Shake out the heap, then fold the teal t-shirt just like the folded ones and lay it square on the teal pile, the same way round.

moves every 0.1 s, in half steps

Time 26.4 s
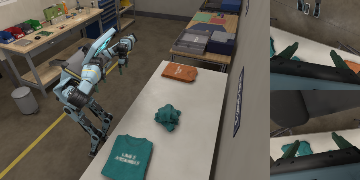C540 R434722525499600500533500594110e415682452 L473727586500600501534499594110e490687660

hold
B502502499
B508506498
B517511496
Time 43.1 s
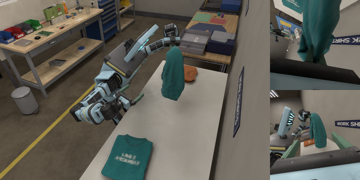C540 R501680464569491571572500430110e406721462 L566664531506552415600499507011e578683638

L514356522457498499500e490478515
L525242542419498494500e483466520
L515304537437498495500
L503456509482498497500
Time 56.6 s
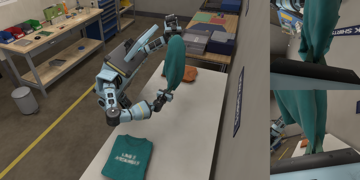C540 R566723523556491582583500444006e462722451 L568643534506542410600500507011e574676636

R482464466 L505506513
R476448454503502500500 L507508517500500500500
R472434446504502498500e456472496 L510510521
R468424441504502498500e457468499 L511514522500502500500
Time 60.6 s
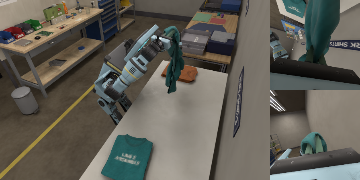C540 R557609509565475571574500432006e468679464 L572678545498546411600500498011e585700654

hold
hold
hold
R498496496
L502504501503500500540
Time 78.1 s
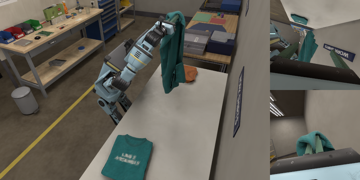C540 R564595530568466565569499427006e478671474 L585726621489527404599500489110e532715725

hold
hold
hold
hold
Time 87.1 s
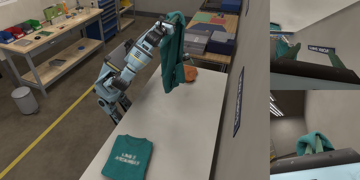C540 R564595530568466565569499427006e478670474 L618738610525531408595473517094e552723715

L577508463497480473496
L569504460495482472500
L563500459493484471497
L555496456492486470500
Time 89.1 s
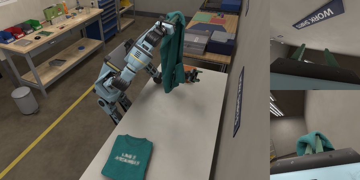C540 R564595530568466565569499427006e478670474 L627727556520448417533424556065e556787639

L433498460486518475495
L431500462486520478500
L429500465488522479500
L428504467489522478500
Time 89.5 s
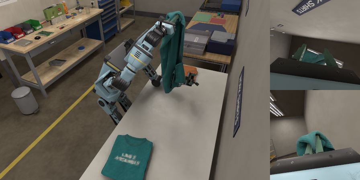C540 R564595529568466565569499427006e478670474 L612727548498437422529425559060e551788628

L426508470489524478496
L429512475489522480500
L435514481491520484500e477502462
L449512486495516487500e478502465
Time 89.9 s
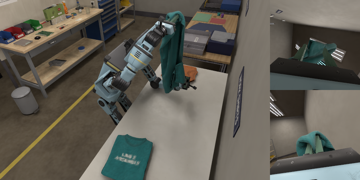C540 R564595530568466565569499427006e478670474 L596729542476433430528426561056e547788620

L467506492497510491500
L483504496496504495500
L494502498498502499500
hold
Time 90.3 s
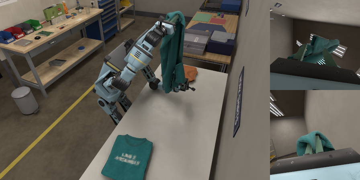C540 R564595530568466565569499427006e478670474 L591730541470433433527426562056e545789617

hold
hold
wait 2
L500500500500502503500
L500498500503506507500
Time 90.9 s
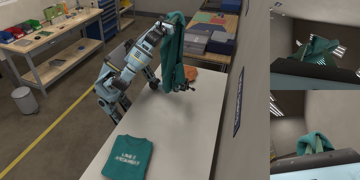C540 R564595530568466565569499427006e478670474 L591730541470433432530426560056e545788618

L503498500506512512500
L503498500509518516497
L503498500510522521500
L501496498510524524500
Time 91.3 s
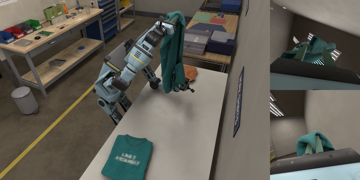C540 R564595530568466565569499427006e478670474 L592730541470433432548428550053e547788619

L500494500510524524500
L500494500512524525500
L503496500512526525500
L503496500510526524500
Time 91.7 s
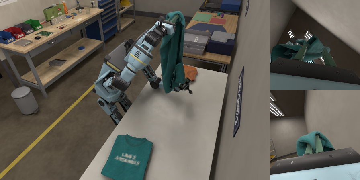C540 R564595530568466565569499427006e478670474 L592728541469433432569436533053e548788620

L501496498510524524500e512496514
L501496498512524525497
L500498500512526525500
L500498500512526525500
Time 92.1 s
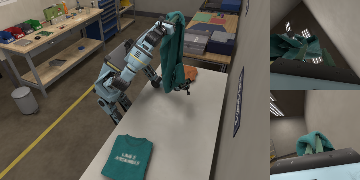C540 R564595530568466565569499427006e478670474 L592728540469433432583447515050e550787623

L501498498512526525500
L500496500510524524500
L500496500510524524500
L500496500512526525500
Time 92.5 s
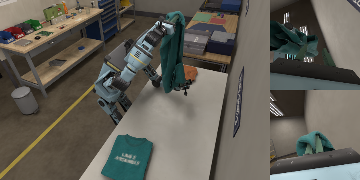C540 R564595530568466565569499427006e478670474 L592727540470433432593463494050e552786624

L498498499512526525500
L498498499510524524500
L500496497510524524500
L500496497512526525497
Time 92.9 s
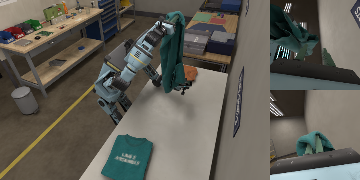C540 R564595530568466565569499427006e478670474 L592727540469433433595486471049e554786626

L500498497512526525500
L498500499512524525500e500500500
L498500499512524525500
L500498497510526524500
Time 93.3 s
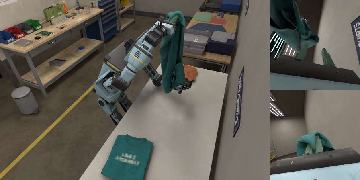C540 R564595530568466565569499427006e478670474 L592726539470433432588507453047e554785627

L500498497510526524500e501498496
L500498497512524525500
L498498499512524525500
L498498499510526524500e503498500
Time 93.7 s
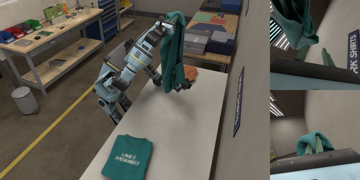C540 R564595530568466565569499427006e478670474 L592726539470433432574528439047e555785627

L500498497510526524500e495500489
L498496496512524525500
L500496497512524525500
L498498499512526525500e504498501
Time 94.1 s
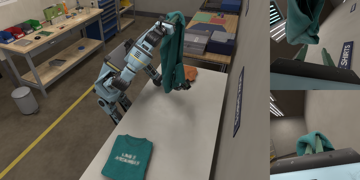C540 R564595529568466565569499427006e478670474 L591725538470433432557544431047e555785627

L498498499512526525500e496502492
L500498497510524524497
L500498497510524524500
L500498497512526525500
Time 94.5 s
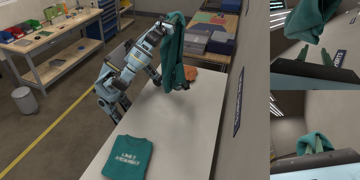C540 R564595529568466565569499427006e478670474 L591725538470433432533559426044e555785626

L498496499512526525500e497500493
L498496496512524525500
L496496495512524525500
L498496496510526524500
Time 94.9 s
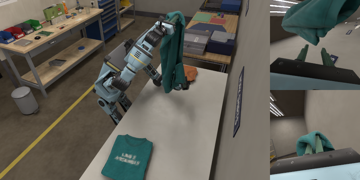C540 R564595530568466565569499427006e478670474 L591724537470433432502571429044e555785626

L498496496510526524500e497498491
L499494494511524522500
L495490489507518517500
L493486485505510511500
